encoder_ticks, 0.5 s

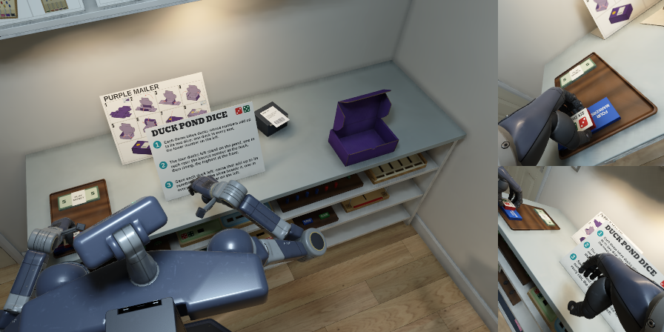R joints 70 62 -67 133 65 -77 19, 406 -155 154, 20 13 -97, 83 51 24, 60, tips 15 9 124, 21 84 125, 4 84 125, -13 85 121, -27 87 109. L joints 92 58 -89 121 45 -71 35, 430 311 35, 5 -10 -99, -99 -15 -3, 34, tips 14 -20 124, 21 -69 125, 4 -70 125, -12 -70 122, -28 -67 109. Torso joints 482. Base. Camera -400 -158 1290, 62 -13 -77, -22 -98 -1
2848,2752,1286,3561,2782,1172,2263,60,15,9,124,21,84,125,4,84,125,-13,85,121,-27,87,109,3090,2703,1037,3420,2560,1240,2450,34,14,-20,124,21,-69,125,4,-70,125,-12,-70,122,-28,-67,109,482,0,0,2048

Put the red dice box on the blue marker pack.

2848,2752,1287,3561,2782,1172,2263,60,15,10,124,21,84,125,4,84,125,-13,84,121,-27,87,109,3089,2703,1036,3419,2559,1240,2450,46,15,-13,124,21,-76,125,4,-77,125,-12,-78,122,-28,-77,109,482,0,0,2048
